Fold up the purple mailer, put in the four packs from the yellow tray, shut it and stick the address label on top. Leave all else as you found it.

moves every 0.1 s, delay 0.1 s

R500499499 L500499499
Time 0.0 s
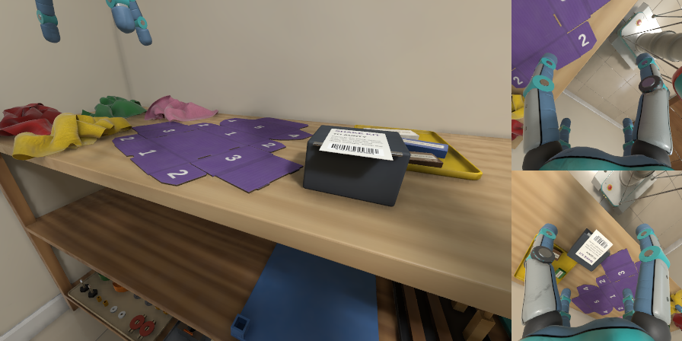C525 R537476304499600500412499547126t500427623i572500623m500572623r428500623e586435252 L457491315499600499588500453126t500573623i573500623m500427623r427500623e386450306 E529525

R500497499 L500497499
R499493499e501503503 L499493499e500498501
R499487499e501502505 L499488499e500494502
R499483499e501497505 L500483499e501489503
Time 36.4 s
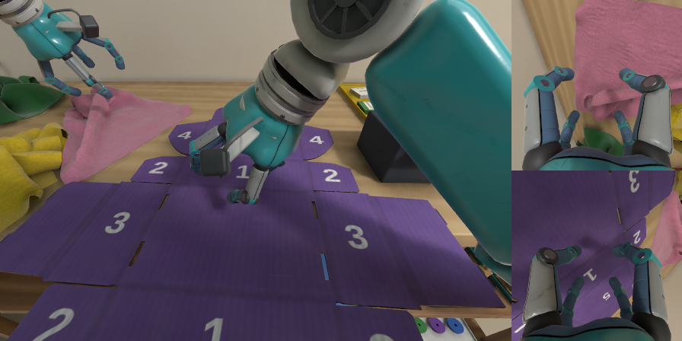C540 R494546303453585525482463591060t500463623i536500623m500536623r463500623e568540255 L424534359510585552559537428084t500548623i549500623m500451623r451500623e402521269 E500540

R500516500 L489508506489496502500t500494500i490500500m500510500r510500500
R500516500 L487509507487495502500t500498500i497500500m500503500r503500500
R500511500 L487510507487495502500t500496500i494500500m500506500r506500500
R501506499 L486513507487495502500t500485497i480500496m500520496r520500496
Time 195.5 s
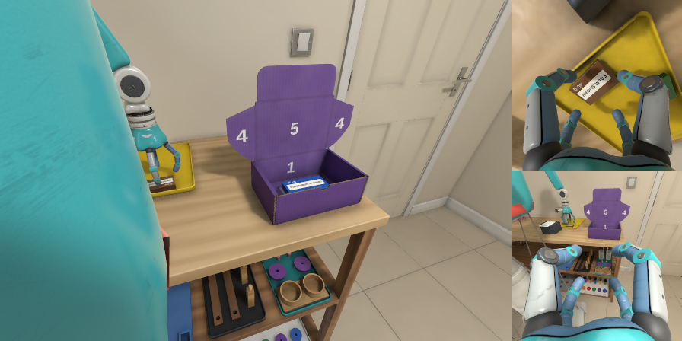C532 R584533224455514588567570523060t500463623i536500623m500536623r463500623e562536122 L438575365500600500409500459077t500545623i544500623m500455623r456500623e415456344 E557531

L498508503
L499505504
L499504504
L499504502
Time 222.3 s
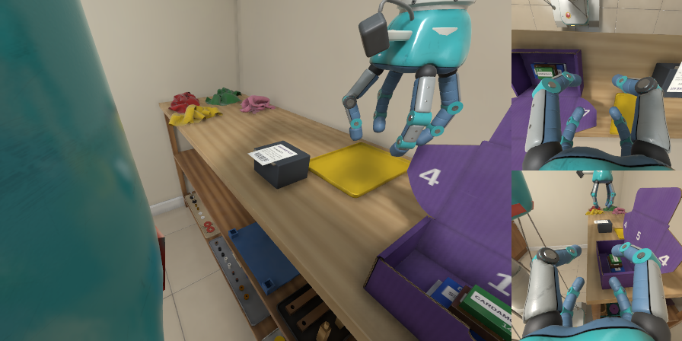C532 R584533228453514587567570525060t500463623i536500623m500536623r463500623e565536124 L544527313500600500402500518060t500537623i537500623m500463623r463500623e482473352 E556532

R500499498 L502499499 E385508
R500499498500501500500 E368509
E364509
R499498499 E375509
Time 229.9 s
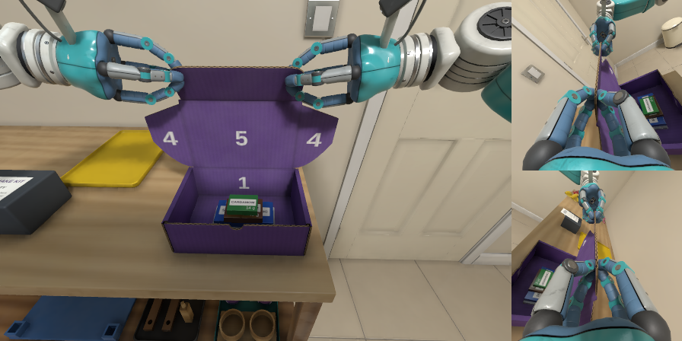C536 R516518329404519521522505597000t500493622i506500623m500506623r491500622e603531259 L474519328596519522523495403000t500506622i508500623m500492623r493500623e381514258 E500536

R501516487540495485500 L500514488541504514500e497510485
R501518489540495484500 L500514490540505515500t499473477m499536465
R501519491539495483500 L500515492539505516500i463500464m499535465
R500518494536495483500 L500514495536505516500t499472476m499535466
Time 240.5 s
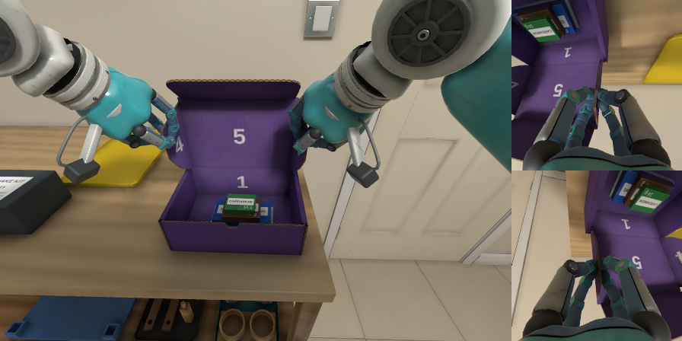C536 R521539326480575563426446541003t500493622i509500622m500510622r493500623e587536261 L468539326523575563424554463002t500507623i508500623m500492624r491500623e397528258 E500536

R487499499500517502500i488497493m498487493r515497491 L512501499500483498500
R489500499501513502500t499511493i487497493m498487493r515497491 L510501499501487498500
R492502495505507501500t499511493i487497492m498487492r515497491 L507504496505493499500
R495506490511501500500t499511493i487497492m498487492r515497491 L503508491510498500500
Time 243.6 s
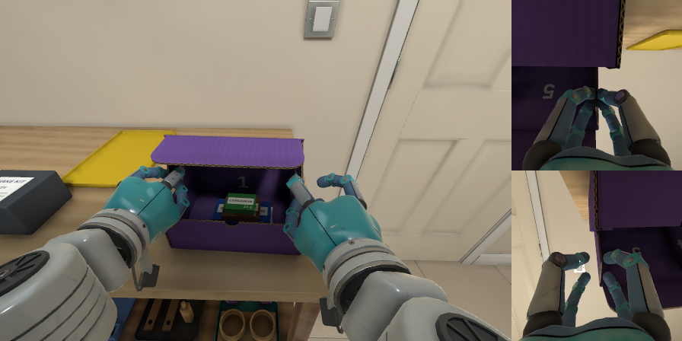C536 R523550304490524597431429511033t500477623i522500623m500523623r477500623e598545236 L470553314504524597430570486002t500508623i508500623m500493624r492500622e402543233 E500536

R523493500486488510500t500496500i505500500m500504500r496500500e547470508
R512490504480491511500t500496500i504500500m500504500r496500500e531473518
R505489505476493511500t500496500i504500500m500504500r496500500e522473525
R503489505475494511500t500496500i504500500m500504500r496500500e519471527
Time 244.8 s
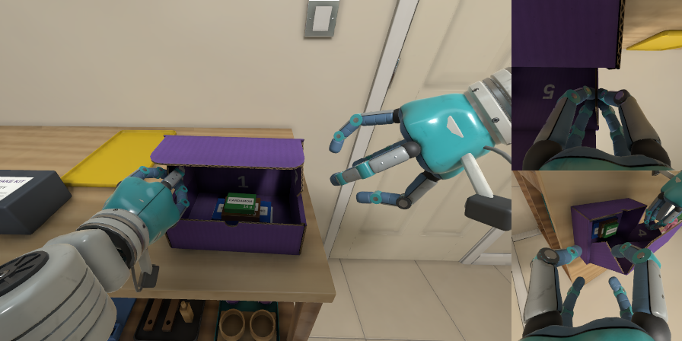C536 R534540306438572532458435563059t500464623i536500623m500536623r464500623e632504258 L470553314504524597430570486002t500508623i508500623m500493624r492500622e402543233 E500536

R501491505474495511500t500496500i504500500m500504500r496500500
R500491504475495511500t500496500i504500500m500504500r496500500
R497492504479495510500t500496500i505500500m500505500r495500500
R492495505485496507500t500496500 Li485501491r515501490
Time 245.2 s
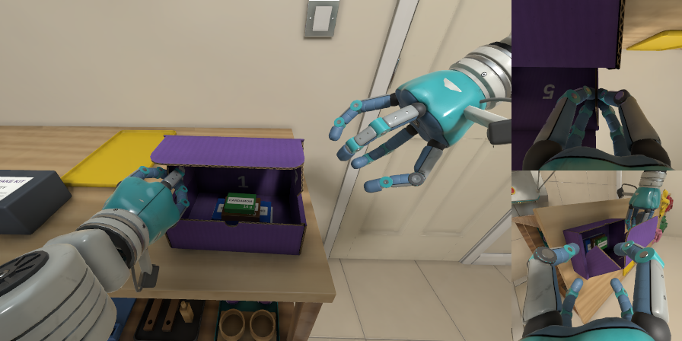C536 R535536308426567500461456581068t500459623i540500623m500540623r460500623e631500263 L470553314504524597430570486002t500508623i508500623m500493624r492500622e402543233 E500536

R488497505491498504500t500495500i505500500m500506500r494500500 Li485501491r515501490
R485499505494499502500m500504500r496500500 Li485501491r515501491
R484501505497499501500t500495500i506500500m500506500r494500500 Li485501491r515501491
R483502506i504500500m500504500r496500500 Li485501491r515501491
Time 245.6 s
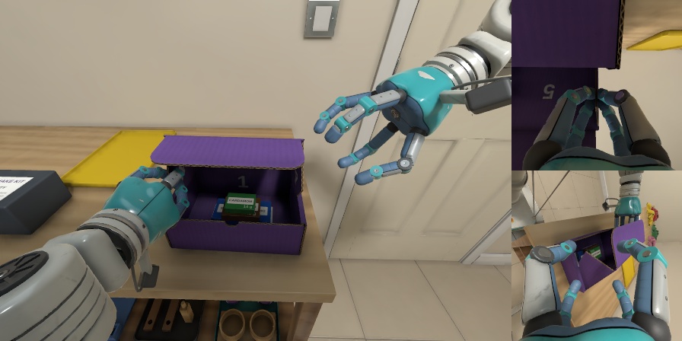C536 R530535310421560486460467586078t500454623i545500623m500546623r454500623e624503268 L470553314504524597430570486002t500508623i508500623m500493624r492500622e402543233 E500536

R483504505t500494500i506500500m500506500r494500500 Li485501491r515501491
R483506505t500496500 Li485501491r515501491
R486510503 Li485501491r515501491
R491512501 Li485501491r515501491
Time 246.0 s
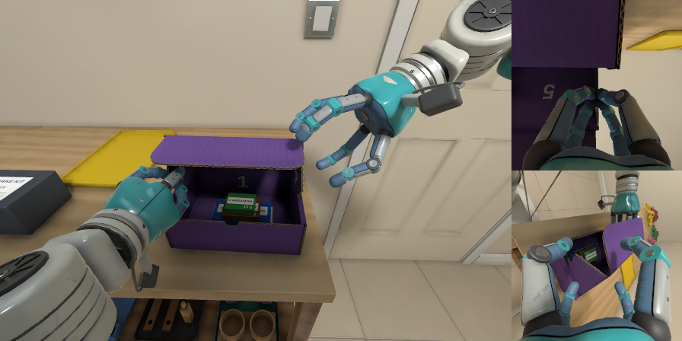C536 R522537313421560485460468586089t500449623i551500623m500551623r449500623e618506272 L470553314504524597430570486002t500508623i508500623m500493624r492500622e402543233 E500536

R496508499 Li485501491r515501491
Li485501491r515501491
Li485501491r515501491
Li485501491r515501491
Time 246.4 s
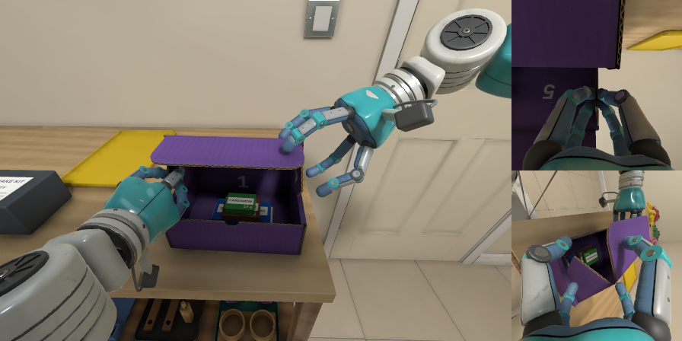C536 R519541313421560485460468586091t500448623i552500623m500552623r448500623e616508273 L470553314504524597430570486002t500508623i508500623m500493624r492500622e402543233 E500536

Li485502491r515501491
Li485502491r515501491
R500499500 Li485502491r515502491
R500500501 Li485502491r515502491
Li485502491r515502491
Li485502491m501519488r515502491
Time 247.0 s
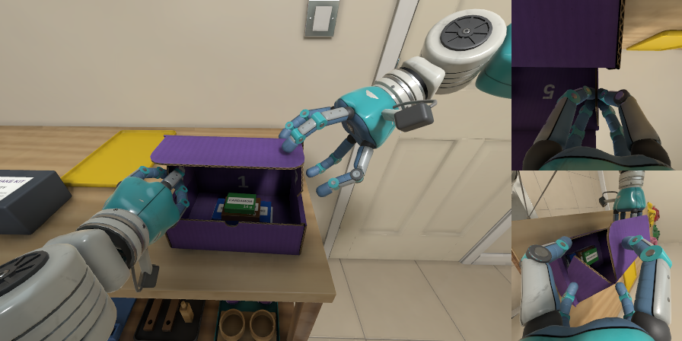C536 R520541313421560486460468586091t500448623i552500623m500552623r448500623e616508273 L470553314504524597430570486002t500508623i508500623m500493624r492500622e402543233 E500536

Li485502491m501519488r515502491
Li485502491m501519488r515502491
R499500498500502500500 Lt500495498i492501496m500510495r508501496
R498502496499504500500 Lt500499500i499500500m500501500r501500500
R498502495499504500500 Lt500501500i502500500m500499500r499500500
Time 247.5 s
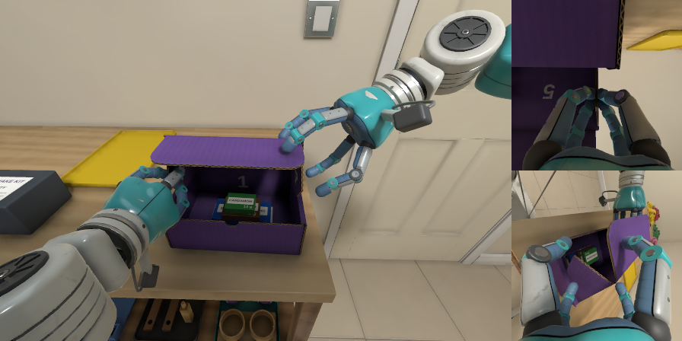C536 R519541313421560487461468586091t500448623i552500623m500552623r448500623e616508272 L470553314504524597430570486002t500508623i508500623m500492624r491500622e402543233 E500536

Lt500503500i503500500m500497500r497500500
R499499499500501500500 Lt500504499i504500499m500497499r496500499
L500499500t500508499i508500499m500491499r492500499
Lt500509499i508500500r490500500
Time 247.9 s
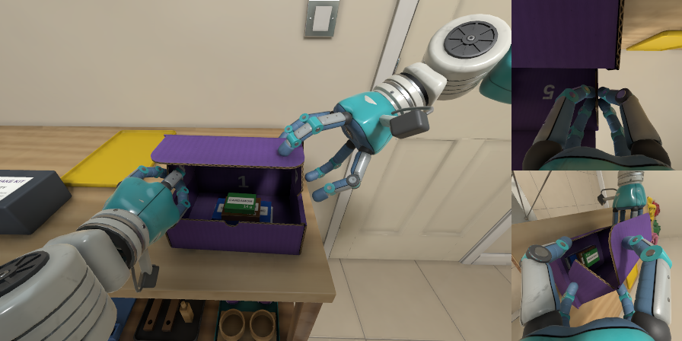C536 R519542312420559489464468588091t500448623i552500623m500552623r448500623e617508271 L470554314504524597430570486008t500511624i511500623m500490624r488500623e402543232 E500536

Lt500508499i506500500r490500500
L499497493500501500500t500508499i505500501m500494500r492500501
L496494482500504500500r498500501
R500499499 L490492477500507499500t500504500i505500500m500495500r499500501
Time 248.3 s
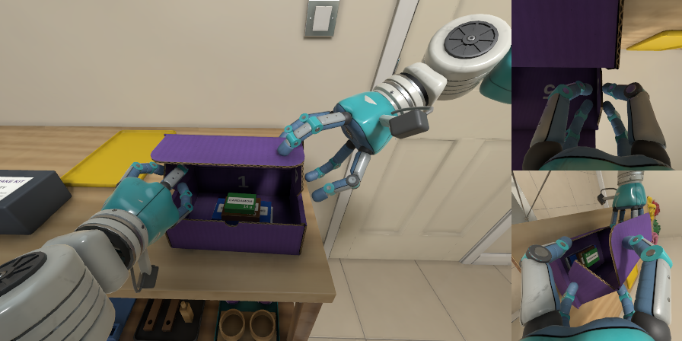C536 R519542312420559489465468588091t500448623i553500623m500552623r448500623e617508271 L470553313505524597430570486025t500521623i518500623m500482623r478500622e401543232 E500536

L483492480500509498500t500501501
L474494487500512498500t500502501i505500500m500495500r497500500e453471490
L465495494501515497500e444457492
R500504502505500499500 L462493498500514496500i503500500e449453492
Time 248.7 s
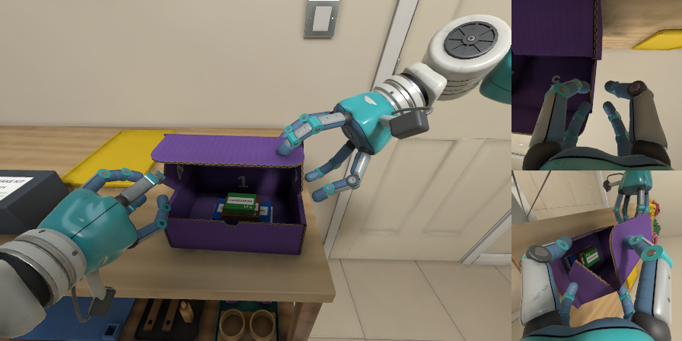C536 R519542312420559489465468588091t500448623i553500623m500552623r448500623e617509271 L463551305519524595430572496034t500524623i523500623m500477623r477500623e386536226 E500536

R500512505514499498500 L466490501500508498500e463461492
R502518508518499497500 L473489503500504499500e476471494
R502520510515500497500i498500501 L480490503e485480496
R501520511509500497500i496500501 L487493502e492488498
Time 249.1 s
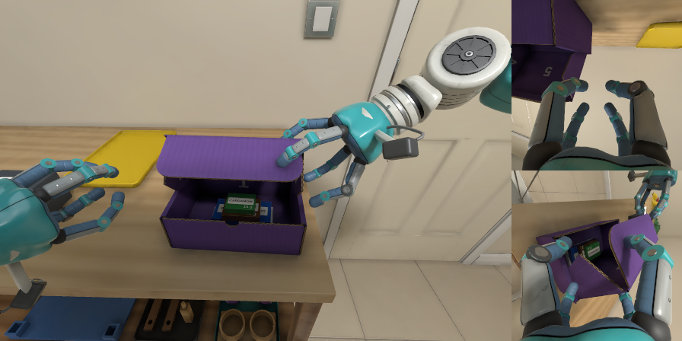C536 R519547315422562499463455581091t500448623i555500623m500552623r448500623e617510270 L448548305533523591433574505037t500526623i525500623m500475623r475500623e369518223 E500536

R501518512502500498500i494500501 L495496501
R501514509i492500501
R501507504499501499500i490500501
Ri489500501
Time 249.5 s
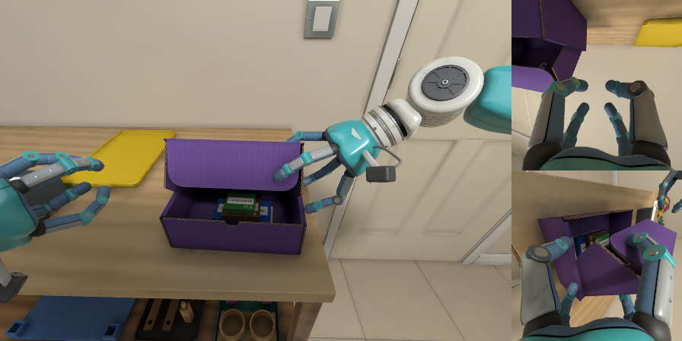C536 R519554319423564503462450578092t500448623i558500623m500553623r448500623e614513270 L445546306533523591433574506038t500526623i525500623m500475623r475500623e366515222 E500536

Ri488500501
R501500501i487500501m500498500
Ri487500501
Ri487500500
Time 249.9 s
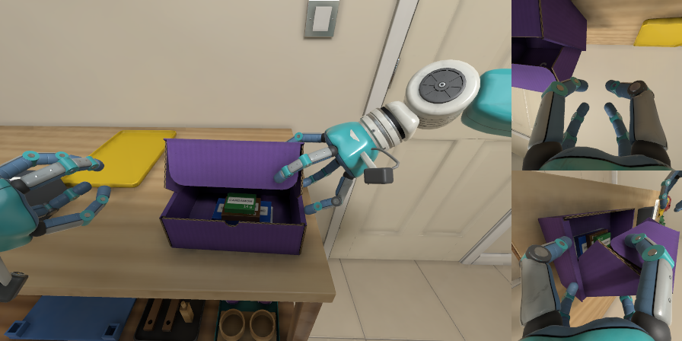C536 R519555320423564503462451578093t500448623i556500623m500554623r448500623e614513270 L445546306533523591433574506038t500526623i525500623m500475623r475500623e367515222 E500536

Ri488500500m500497500 L500499500
hold
Ri490500500
Rm500496501
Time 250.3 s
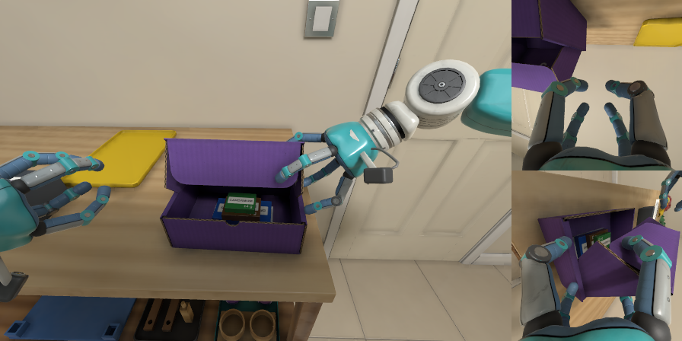C536 R519555320423564503462451578093t500448623i552500623m500554623r448500623e614513270 L445546306533523591433574506038t500526623i525500623m500475623r475500623e367515222 E500536

L500499500
R501501499501500499500 L498499500501500502500
R503507495509500496500i492500500 L490500498505501513500
R504514490516500494500m500495500 L482500496509502524500
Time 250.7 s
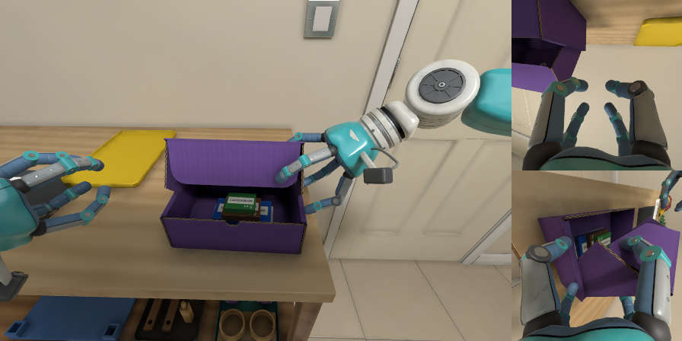C536 R519555320424564504462450578093t500448623i551500623m500554623r448500623e614513270 L445546306533523592432573506038t500526623i525500623m500475623r475500623e366515222 E500536

R502519486517500493500i494500500 L478500495511502529500
R502519485512500493500m500491501 L478501494510501530500
R501511486498500496500i496500500m500488501 L478502495509501530500e492484500
R500502489485501498500i497500500m500485502 L477502495509502530500e493483501
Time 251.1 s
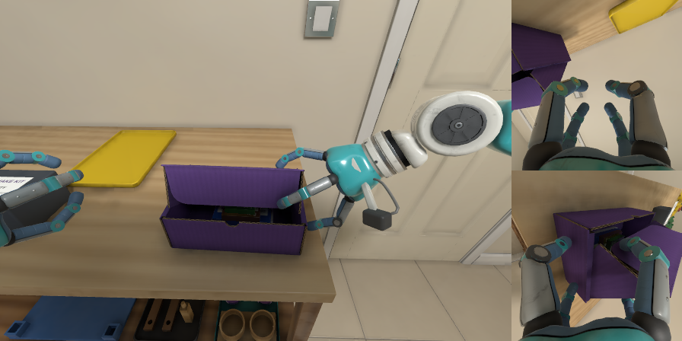C536 R520562315430568519457437565100t500448623i549500623m500561622r448500623e618514266 L436547304526522594409539516038t500526623i525500623m500475623r475500623e363509221 E500536

R500497492478500498500i498500500m500482501 L477501496508502530500
R500495492475500499500i499500500m500480501 L478502495508501531500
R500495493474500502500i500500501m500479501 L478502495507501531500
R500497494476500503500i500500501m500477501 L478503495506501531500
